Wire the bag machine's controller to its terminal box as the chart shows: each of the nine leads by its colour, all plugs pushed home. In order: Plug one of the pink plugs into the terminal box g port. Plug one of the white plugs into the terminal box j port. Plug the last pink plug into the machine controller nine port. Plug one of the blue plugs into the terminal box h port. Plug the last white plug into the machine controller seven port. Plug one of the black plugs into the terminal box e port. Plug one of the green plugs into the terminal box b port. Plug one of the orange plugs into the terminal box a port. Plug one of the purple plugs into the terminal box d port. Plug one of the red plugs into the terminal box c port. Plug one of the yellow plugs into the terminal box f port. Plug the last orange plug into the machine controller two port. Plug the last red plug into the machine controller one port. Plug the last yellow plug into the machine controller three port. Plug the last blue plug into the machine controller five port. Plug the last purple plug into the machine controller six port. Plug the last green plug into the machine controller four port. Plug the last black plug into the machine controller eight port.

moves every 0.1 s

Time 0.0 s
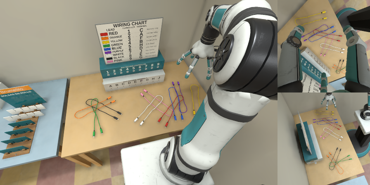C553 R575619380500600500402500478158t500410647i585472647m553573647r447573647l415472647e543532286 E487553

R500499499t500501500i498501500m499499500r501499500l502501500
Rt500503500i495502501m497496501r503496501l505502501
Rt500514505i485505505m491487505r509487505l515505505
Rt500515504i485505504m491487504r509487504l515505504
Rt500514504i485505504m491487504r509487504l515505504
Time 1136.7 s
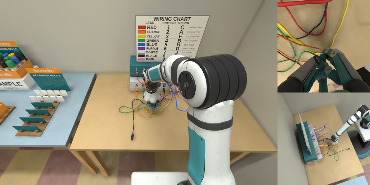C545 R524665379512599497506496400015t500525606i510493647m509505645r505489624l524509579e536544300 E500545

R511506498501502504500
R508508497501502504500t500503494
R506510498501502502500
R503512498500501501500
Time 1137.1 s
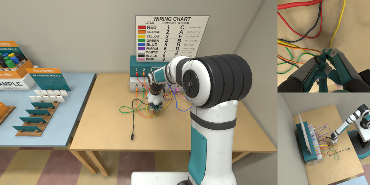C545 R527669378507600498503498400015t500525605i510493647m509505645r504490625l523510579e538544300 E500545

R501512499
R501509499t500503494
Rt500503494
hold
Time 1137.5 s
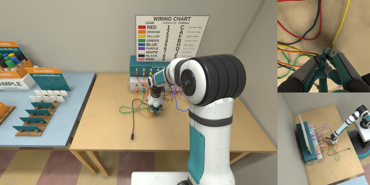C545 R527673378507600498502498400015t500525605i510493647m509505645r504490625l524509579e538545302 E500545

Rt500503494
Rt500503494
hold
Rt500503494
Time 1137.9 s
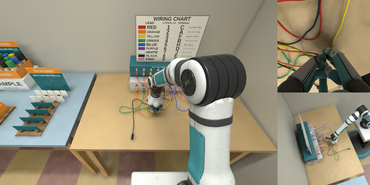C545 R527673378507600498502498400015t500525605i510493647m509505645r504490625l524509579e538545302 E500545

Rt500503495
hold
hold
Rt500503494
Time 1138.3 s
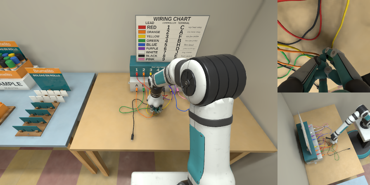C545 R527673378507600498503498400015t500525604i510493647m509505645r504490625l523510579e538545302 E500545

Rt500503494
R501502499
R502504499t500503494
R503505499t500503495
